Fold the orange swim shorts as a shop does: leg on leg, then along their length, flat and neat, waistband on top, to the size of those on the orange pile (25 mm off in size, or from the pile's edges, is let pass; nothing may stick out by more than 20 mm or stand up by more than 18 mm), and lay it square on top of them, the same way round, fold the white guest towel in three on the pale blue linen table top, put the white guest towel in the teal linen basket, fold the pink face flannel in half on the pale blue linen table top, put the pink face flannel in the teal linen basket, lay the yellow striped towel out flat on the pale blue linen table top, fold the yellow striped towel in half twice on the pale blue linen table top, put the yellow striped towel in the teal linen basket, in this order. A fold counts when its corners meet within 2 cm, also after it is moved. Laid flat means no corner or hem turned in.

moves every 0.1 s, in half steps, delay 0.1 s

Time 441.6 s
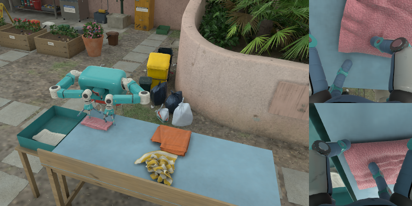C533 R373819677501600495532495405045t500471623i596500609m500529623r404500609e304769702 L422819662497600497422496438045t500529623i594500611m500471623r404500608e496761682

R504516502 L496516504
R502514504 L498514504
R502512504m500501500 L498510504
L498506504
Lt500501500
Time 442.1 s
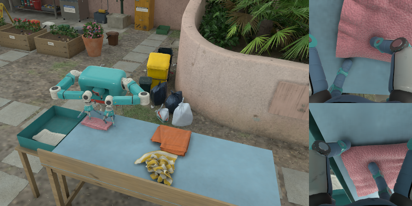C533 R373822676501600495532495405044t500471623i596500609m500528623r404500609e304771702 L421822662497600497422495438044t500528623i594500611m500471623r404500608e496763681

R502506506502500500500m500502501
Lt500502500
Rt500504500m500498501 L500504506500500500500t500497501i503500498m500504500
R502506502498500500500t500505500m500497501 L498504504498500502500t500497501m500505500
R504506500494500498500t500505500 L496504502496500504500t500496501m500505500
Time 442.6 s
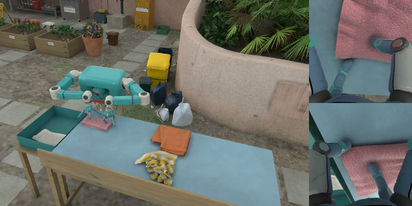C533 R373822676502600495531494405041t500473623i596500609m500527622r404500609e304771702 L421822662496600496422494438041t500527623i595500610m500472623r404500608e496763681

R504506500t500505500m500496501 L496506502498500504500t500495500m500505500
R504504500498500500500t500505500m500497501 L496506502500500502500t500495500m500505500
R504506500498500500500t500505500m500496501 L496504500500500502500t500495500m500505500
R504506500498500500500t500505500m500496501 L496504500498500502500t500495500m500505500
R504506500498500500500t500505500m500496501 L496506500498500502500t500495500m500505500
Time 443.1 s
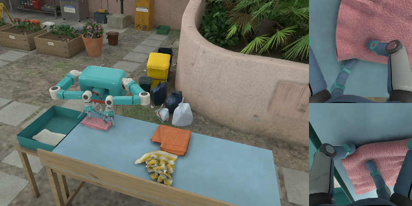C533 R374822674503599490531490406027t500480623i596500609m500521623r404500609e304771702 L420822661492600494422490438028t500520623i596500608m500479623r404500608e497764682

R504506500498500500500t500505500m500496501 L496504500498500502500t500495500m500505500
R504506500496500498500t500506499m500496500 L496504500498500504500t500495500m500505500
R504506498496498498500t500506499m500495500 L496504500498500504500t500495500m500505500
R504506498496498498500t500506500m500495500 L496504502498500504500t500495500m500505500
R504506500494500498500t500505500 L496504502496500504500t500495500m500505500
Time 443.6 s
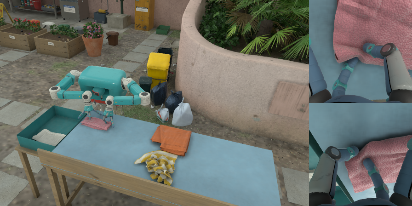C533 R374822673505599486531485406015t500487623i596500609m500515623r404500609e303771702 L418823660489599491422486439014t500514623i596500608m500486623r404500608e497764682

R504506500492500498500t500505500m500495500 L496504500494500506500t500495500m500506500
R504506500492500498500t500506499m500495500 L496506500494500508500t500495500m500506500
R502506502494500498500t500506499m500495500 L498506502t500495500m500507499
R502506504t500507499 Lt500499500m500507499
Rt500510494i499500501m500486492r501500500 Lt500493496i499500501m500511494r501500501
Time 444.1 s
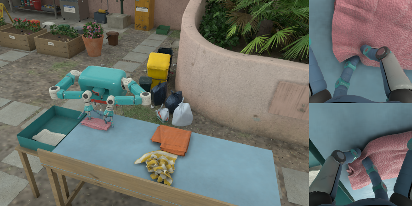C533 R375822672507598479531478407007t500492624i596500609m500512624r404500609e302771702 L418822660484598487423479440005t500509624i596500608m500490625r404500608e499765683

Rt500519487i497500503m500473482r503500503 Lt500484490i496500504m500523485r504500503
Rt500525481i494500505m500465473r505500504 Lt500476484i495500504m500532474r505500504
Ri493500505r505500504 Lt500476483i495500504m500534472r505500504
Ri494500504r505500504 L500504504500500500500i495500504r505500504
Ri495500504r505500504 Li495500504r505500504
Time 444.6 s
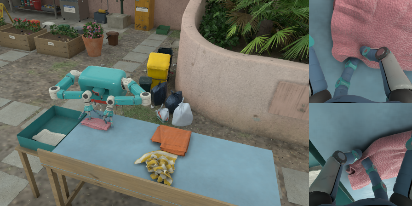C533 R375822672507598479531478407003t500494623i590500614m500510623r409500613e302771702 L417823660484598487423479440001t500507623i591500613m500492624r409500612e499765683

Ri494500504r506500504 Li494500504r506500504
Rr506500504 Li494500504r506500504
Ri496500503r505500503 Li495500503r506500504
R502498504i496500502r505500503 L502498504i495500503r506500503
R502492504500500502500 L500490504500498500500r506500503
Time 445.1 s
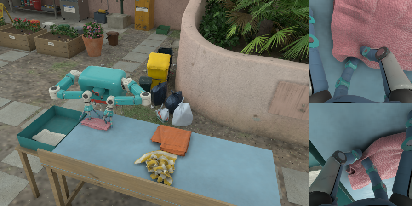C533 R375822672507598479531478407003t500494623i583500618m500510623r417500618e302771702 L417822660483598486423479440001t500507623i583500618m500492624r417500618e499765683

R502482502498500502500i499500500r504500502 L500480502498498500500i496500502r506500503
R502474502496500502500i498500501 L498472502496500502500r505500502
R500468500496500502500i497500502r502500501 L496466500494500502500i498500501
R500464500496500500500i496500502r502500501 L496464498494500502500i498500501r502500501
R500462498496500500500i498500501r502500501 L496464496i498500501
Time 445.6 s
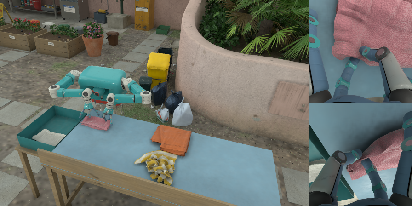C533 R374816671505597477531476408003t500494623i579500621m500510623r421500621e302768702 L417816659483597483424476440001t500507623i579500621m500492624r425500621e499762683

R500464496494500502500 L496464494496500502500m500533472
R498466492i499500500 L494464492494500502500
R498466490496500502500r501500500 L494464492i499500500
R498466488496500502500 L492464488496500502500
R496468488494500502500i499500500r501500500 L492466486494500502500i498500500
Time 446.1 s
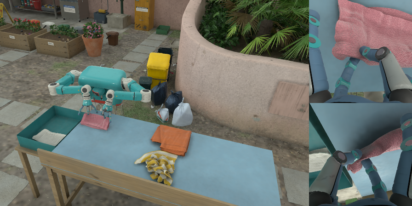C533 R373806667504596473531473409003t500494623i576500622m500510623r424500622e302762702 L416806655482596480424473441001t500507623i577500621m500492624r425500622e499758684

R496468486r501500500 L491468484494500502500
R493468484496500500500 L489468484496502502500
R493470484496500500500 L489470484496500502500e463498481
R493474484496500502500 L488470484496500502500e465500481
R491474484496500502500 L486470484496500502500
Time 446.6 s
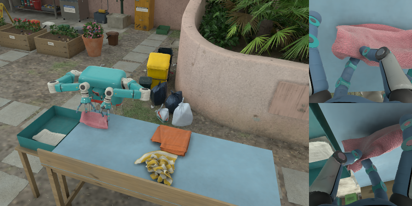C533 R371797662503595469532469410003t500494623i575500622m500510623r425500622e302757703 L413798650480595475425469442001t500507623i575500622m500492624r425500622e496754683

R489474484496500500500 L485474482496500500500
R485476482496500500500 L481474483496500500500
R485476482e500502498 L479476483496500502500
R487480482496500502500e502502500 L482480485496500502500
R488484486 L484482485496500502500
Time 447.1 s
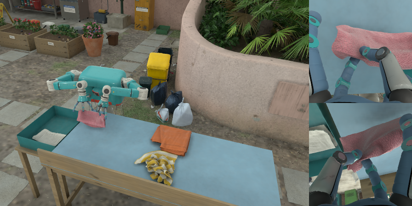C533 R367790656502594465532467411002t500494623i575500622m500510623r425500622e301753704 L409791644479594472425467443001t500507623i575500622m500492624r425500622e492751681

R490488490 L486486488
R494488492498500500500 L490488492
L494494500
hold
R502500504
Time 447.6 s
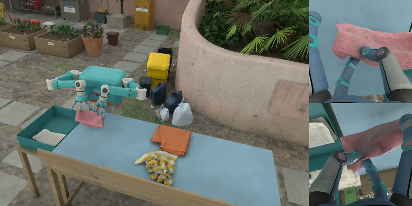C533 R364788652501593463532465412002t500494623i575500622m500510623r425500622e299751705 L406788640479593471425466444001t500507623i575500622m500492624r425500622e488750680

hold
hold
hold
hold
hold
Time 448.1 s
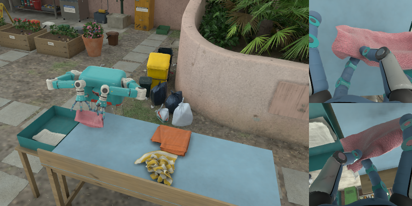C533 R364788652501593463532465412002t500494623i575500622m500510623r425500622e299751705 L406788640479593471425466444001t500507623i575500622m500492624r425500622e488750680

hold
hold
hold
hold
hold
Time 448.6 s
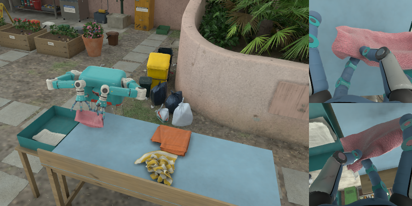C533 R364788652501593463532465412002t500494623i575500622m500510623r425500622e299751705 L406788640479593471425466444001t500507623i575500622m500492624r425500622e488750680

hold
hold
hold
hold
hold
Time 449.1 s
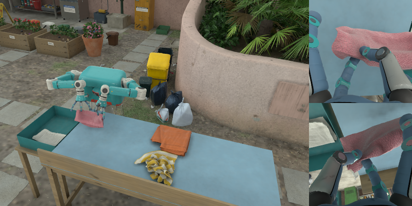C533 R364788652501593463532465412002t500494623i575500622m500510623r425500622e299751705 L406788640479593471425466444001t500507623i575500622m500492624r425500622e488750680

hold
hold
hold
B500500498
B500500487
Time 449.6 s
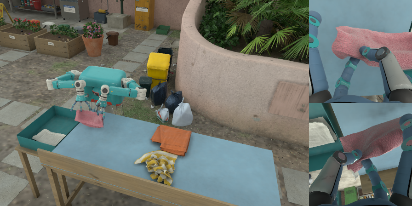C533 R364788652501593463532465412002t500494623i575500622m500510623r425500622e299751705 L406788640479593471425466444001t500507623i575500622m500492624r425500622e488750680

B500500470
R498502506 L494500504 B500500450
B500501436
B499501428
L498498506 B500501429
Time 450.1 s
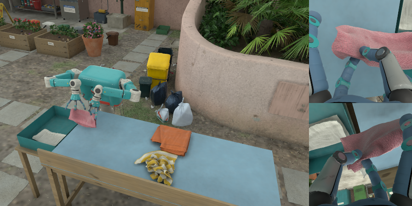C533 R349788657497593464522465409002t500494623i575500622m500510623r425500622e292751715 L389788640476593474419465453001t500507623i575500622m500492624r425500622e477750671

R504500506 B500502437
B501503453
R506500504
L504498504
R508500502 L504498504
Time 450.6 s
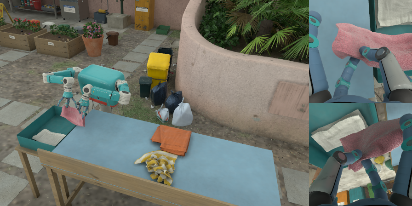C533 R332788664492593464509465407002t500494623i575500622m500510623r425500622e283751732 L370788642472593477413466464001t500506623i575500622m500492624r425500622e459750660

hold
hold
L500500506
hold
hold
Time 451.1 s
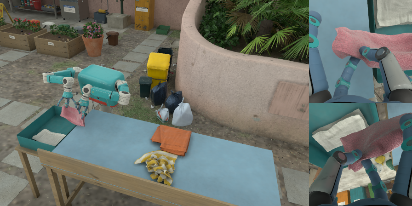C533 R331788664492593464509465407002t500494623i575500622m500510623r425500622e283751732 L369788642472593477413466465001t500506623i575500622m500492624r425500622e458750659

R500502506 L502502506 B500500500
hold
hold
L500498504
hold
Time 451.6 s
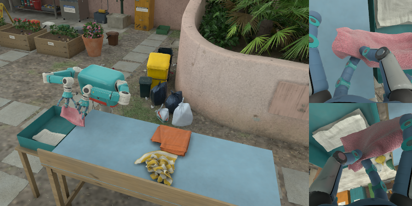C533 R331788664492593464509465407002t500494623i575500622m500510623r425500622e282751732 L369789642472593477413466465001t500506623i575500622m500492624r425500622e458750659

hold
hold
hold
hold
hold
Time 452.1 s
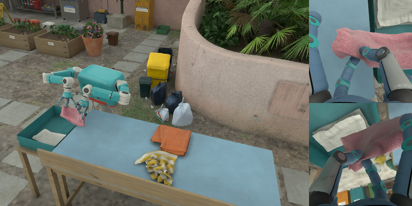C533 R331788664492593464509465407002t500494623i575500622m500510623r425500622e282751732 L369789642472593477413466465001t500506623i575500622m500492624r425500622e459750659

hold
hold
hold
R498498500 L492498504500498500500
R490498494500498500500 L486498500
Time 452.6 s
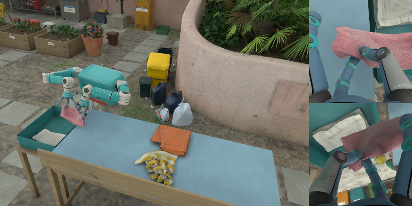C533 R331788664492593464509465407002t500494623i575500622m500510623r425500622e282751732 L369789642472593477413466465001t500506623i575500622m500492624r425500622e459750659

R482500491498496500500 L478496499498496500500
R480500487498496500500 L476496495498496502500
R476498485498494498500 L470496495500494502500
R469498483498494498500 L466496493500492502500
R463498479498494500500 L460496493498492502500
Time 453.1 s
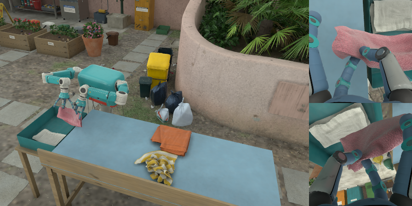C533 R325788660494593463513464408002t500494623i575500622m500510623r425500622e280752733 L363788639473593476415465461001t500507623i575500622m500492624r425500622e452750658

R461498477498492500500 L458496491498492502500
R461498479498492498500 L460498491498492502500
R459500481498492498500 L458498491498492502500
R463500481498492500500 L458498493498492502500
R465498483498490500500 L458498493498492502500
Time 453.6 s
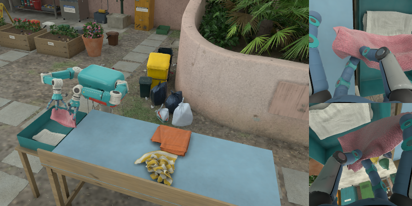C533 R313788653496592461519462409002t500494623i575500622m500510623r425500622e276754736 L351787635473592472419463455001t500507623i575500622m500492624r425500622e441750658

R466498485498490500500 L458498495498492502500
R468500487496490500500 L458500497498492502500
R472500489496488500500 L460500499498492502500
R474500491498488500500 L460500503498494502500
R476500493498486500500 L458500505498496502500
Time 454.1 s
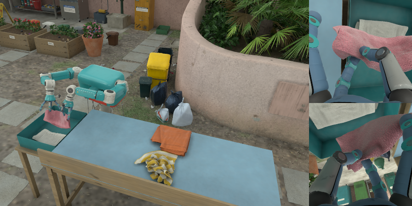C533 R302787647499591459526461412002t500495623i575500622m500510623r425500622e274756737 L340787631475591468423461449001t500507623i575500622m500492624r425500622e429749660

R480500495496486500500 L456502507496498502500
R482500495496486502500 L454506513496502502500
R484500497496486502500 L451510518496506502500
R486502498494486502500 L449516522496508502500
R484508499494488502500 L445520528496510500500
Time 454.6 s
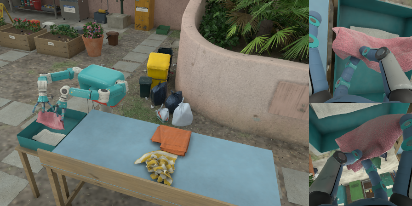C533 R289788642502591458530459414002t500495623i575500622m500510623r425500622e272757738 L328788628474590465427458447001t500507623i575500622m500492624r425500622e417750664

R488514498494488502500 L445522532496512500500
R494518500494486502500 L449526538496514502500
R502520502494484504500 L457528545496516502500
R512522504494484504500 L466530551494516500500
R526522505494484502500e537520465 L474530555
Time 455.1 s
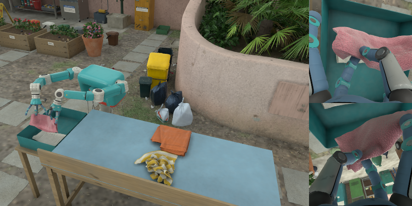C533 R276793639502589455531456415002t500495623i575500622m500510623r425500622e270761740 L317794625473589463427456447001t500507623i575500622m500492624r425500622e405754670

R538522507494484502500 L480532557498518500500
R546526509 L484538557
R550536510 L486542558
R552538510 L484542561
R554536510 L484540563e455536529
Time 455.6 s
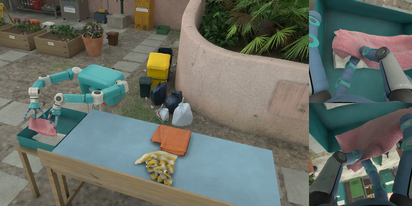C533 R272803638502588453530455416002t500495623i575500622m500510623r425500622e268765741 L315804624473589462428455447001t500507623i575500622m500492624r425500622e403759670

R554530510496484500500 L486534562500518500500
R554526510 L488530562
R554520510 L490530562
R556514510 L488524564
R556504512 L488512564
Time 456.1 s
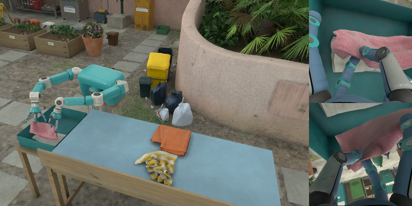C533 R272813638502588453530455416002t500495623i575500622m500510623r425500622e267770741 L314812624472588462428455448001t500507623i575500622m500492624r425500622e403762670

hold
L488502562
hold
hold
hold
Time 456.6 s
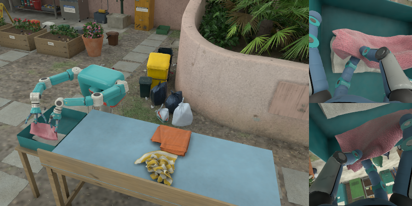C533 R272814638502588453530455416002t500495623i575500622m500510623r425500622e267771741 L314813624472588462428455448001t500507623i575500622m500492624r425500622e402763670

hold
hold
R552490510
hold
hold
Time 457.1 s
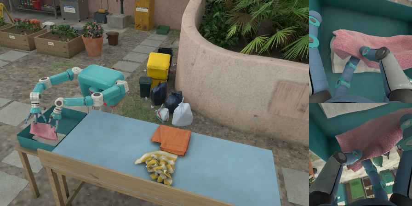C533 R272813638502588453530455416002t500495623i575500622m500510623r425500622e267771741 L314813624472588462428455448001t500507623i575500622m500492624r425500622e402763670

hold
hold
hold
hold
hold
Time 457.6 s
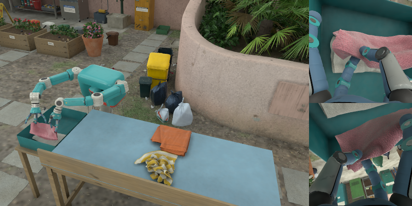C533 R272813638502588453530455416002t500495623i575500622m500510623r425500622e267771741 L314813624472588462428455448001t500507623i575500622m500492624r425500622e402763670

R556496510 L490506564
R554502510 L490514564
R554510512 L490520562
R554514514498484500500 L488524564
R555516516 L490526564502516500500
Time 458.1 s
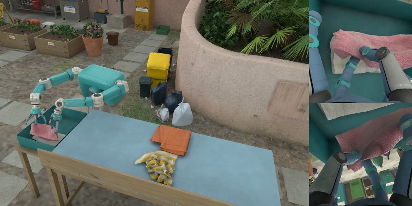C533 R272816638502588453531455416002t500495623i575500622m500510623r425500622e267772741 L314816625472588463427455448001t500507623i575500622m500492624r425500622e403764669

R555516516 L492526564
R553516516 L492526564
R553516516498486500500 L492526564500516500500
R551516516 L492524566
R553516518 L494524564502514500500
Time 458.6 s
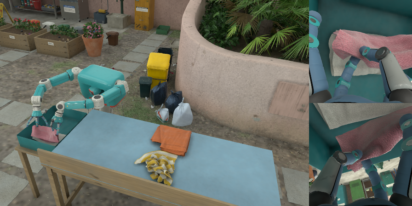C533 R272823640503589454530455416002t500495623i575500622m500510623r425500622e266776743 L315823626472588463428455448001t500507623i575500622m500492624r425500622e403768669

R551516522498488500500 L496524564
R549514522 L496522564502514498500
R547512523498488500500 L498520562502512498500
R545512523500488500500 L498520562
R543508519 L498516560
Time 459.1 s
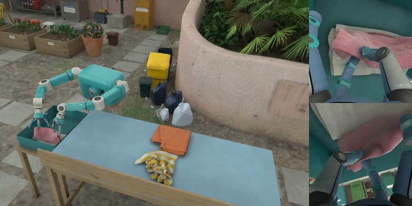C533 R273830643503589454530456416002t500495623i575500622m500510623r425500622e264780745 L316830629473589463428456447001t500507623i575500622m500492624r425500622e404772668

R543502517 L496510554
L494504550502512500500
R540494511
hold
hold
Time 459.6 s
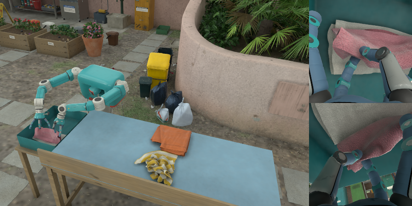C533 R274832644503589455531456415002t500495623i575500622m500510623r425500622e264781746 L316832631473589464427456447001t500507623i575500622m500492624r425500622e405773668

hold
R538492509498490500500
hold
L495500546
R538496513 L496502548
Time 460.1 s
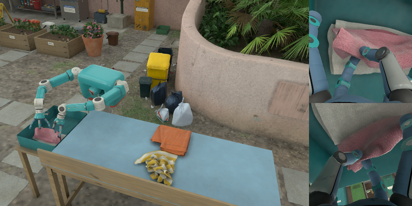C533 R274832644502589455530456415002t500495623i575500622m500510623r425500622e264781746 L316832631473589464427456447001t500507623i575500622m500492624r425500622e405773668

R541500517 L498506550
R539504519500490500500 L498510552502510498500
R537506519 L500512554504510498500
R537508523500492500500e529514469 L500516556
R537510525502492500500 L502518554504510498500
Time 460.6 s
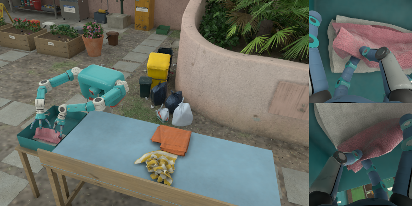C533 R275835647502590456531457415002t500495623i575500622m500510623r425500622e263782748 L317834633474590465427458446001t500506623i575500622m500492624r425500622e405774668

R535510523 L502516554
R535516525502492498500 L502518554
R533514525 L504516552504508498500
R533512525500492500500 L504516550
R531512525502492500500 L504516550
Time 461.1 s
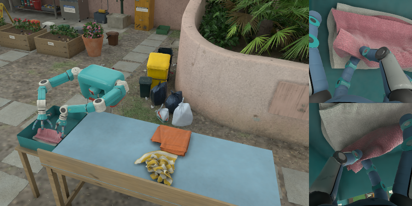C533 R276839651502591458530459414002t500495623i575500622m500510623r425500622e261783750 L319839637475591466427460445001t500506623i575500622m500492624r425500622e406776667

R529514525502494500500 L504518548504508498500
R527514525502494500500 L503516544
R527514525502494500500 L503516546
R527514525 L505516546502506500500
R525514525502496500500 L507514544504504498500
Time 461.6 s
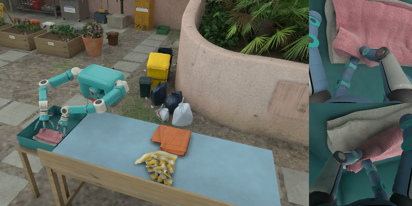C533 R277844656502592460531462413002t500495623i575500622m500510623r425500622e260785752 L320844642476592468426461445001t500506623i575500622m500492624r425500622e407779667

R521512525 L505514542
R519510523502496498500 L505512540
R519508521502496498500 L507510538502504498500
R519506519 L507508532504504498500
R519506517 L505508530
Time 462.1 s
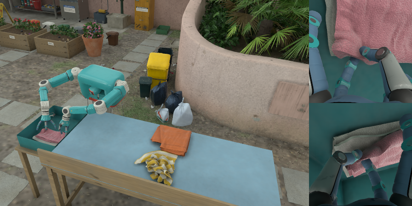C533 R279848661502593462530463412002t500495623i575500622m500510623r425500622e259787755 L321848647478593469426464444001t500506623i575500622m500492624r425500622e407781667

R516504513500498500500 L503504526
R512500510 Le475514519
hold
R512496508500496500500
hold
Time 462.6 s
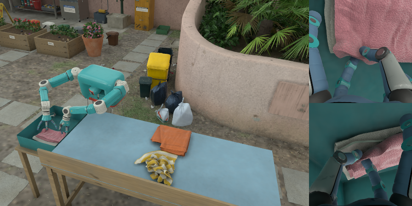C533 R279849662502593462530464412002t500495623i575500622m500510623r425500622e258788756 L322849649478593470425464444001t500506623i575500622m500492624r425500622e407780667

hold
Rt500516488m500476483
Rt500492499m500502500
hold
Rt500492499
